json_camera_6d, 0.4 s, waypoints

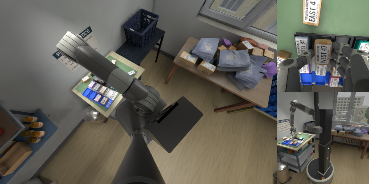R -412 -157 1015, 0 36 93, 90 40 -16, 46, tips 0 -36 176, 30 34 178, 0 33 178, -30 33 178. Base. Camera 984, 0 -36 -93
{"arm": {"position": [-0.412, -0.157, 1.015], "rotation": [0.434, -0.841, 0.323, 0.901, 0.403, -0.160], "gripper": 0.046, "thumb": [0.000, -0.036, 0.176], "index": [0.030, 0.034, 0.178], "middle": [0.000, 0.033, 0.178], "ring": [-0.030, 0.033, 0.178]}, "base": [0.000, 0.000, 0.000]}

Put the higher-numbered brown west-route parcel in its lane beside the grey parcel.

{"arm": {"position": [-0.412, -0.156, 1.019], "rotation": [0.438, -0.837, 0.330, 0.899, 0.409, -0.156], "gripper": 0.032, "thumb": [0.000, -0.030, 0.174], "index": [0.030, 0.030, 0.177], "middle": [0.000, 0.030, 0.177], "ring": [-0.030, 0.031, 0.178]}, "base": [0.000, 0.000, 0.000]}
